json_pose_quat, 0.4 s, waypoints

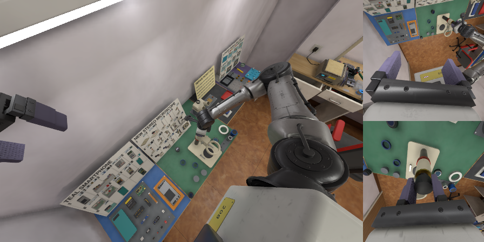R 309 -338 264, 0 0 -100, 44 -90 0, 36. L 460 83 753, -16 -22 -96, -26 -93 26, 94. Base. Camera 203 -47 971, 31 -34 -89, -74 -68 0
{"right": {"position": [0.309, -0.338, 0.264], "rotation": [0.001, -0.974, -0.227, 0.001], "gripper": 0.036}, "left": {"position": [0.460, 0.083, 0.753], "rotation": [0.124, 0.980, -0.143, -0.066], "gripper": 0.094}, "base": [0.000, 0.000, 0.000]}

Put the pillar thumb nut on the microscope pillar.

{"right": {"position": [0.309, -0.338, 0.256], "rotation": [0.000, -0.975, -0.224, 0.000], "gripper": 0.022}, "left": {"rotation": [0.123, 0.980, -0.138, -0.067]}}
